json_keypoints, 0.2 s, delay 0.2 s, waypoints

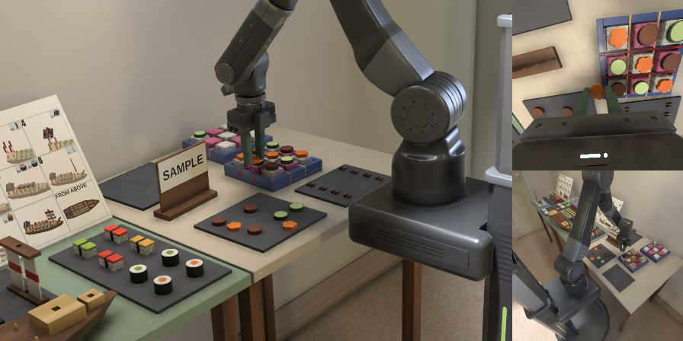R 505 29 83, 0 1 -100, -8 -100 -1, 28. Base. Camera -762 1358 800, 64 -67 -38, -74 -67 -6
{"arm": {"points": [505.1, 27.6, 203.1, 507.4, 52.4, 83.3, 503.3, 4.6, 82.9]}, "base": [0.0, 0.0, 0.000]}

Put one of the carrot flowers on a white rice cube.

{"arm": {"points": [559.5, 0.5, 209.1, 561.7, 23.7, 89.1, 557.5, -22.1, 89.0]}}
